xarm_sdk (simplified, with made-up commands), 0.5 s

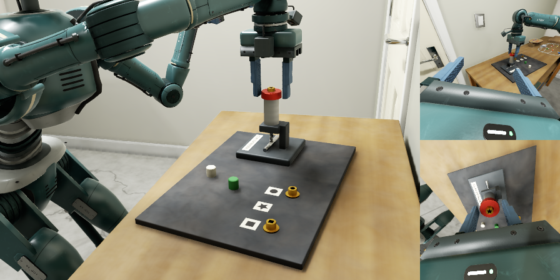R 569 -78 146, 2 0 -100, 94 -34 2, 51. L 452 294 269, 66 -75 -8, -73 -62 -26, 110. Base. Camera 591 -880 380, -17 91 -39, 98 16 -6
right.set_servo_cartesian([569.3, -77.7, 146.5, 179.1, -0.2, 70.2])
right.set_gripper_position(397)
left.set_servo_cartesian([451.5, 294.1, 268.7, -105.9, -74.0, -123.1])
left.set_gripper_position(850)
base.move(0.0, 0.0, 0.0)

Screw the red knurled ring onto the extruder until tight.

right.set_servo_cartesian([569.2, -77.5, 145.6, 179.4, 0.1, 104.0])
left.set_servo_cartesian([451.6, 294.1, 268.6, -106.0, -74.0, -123.0])
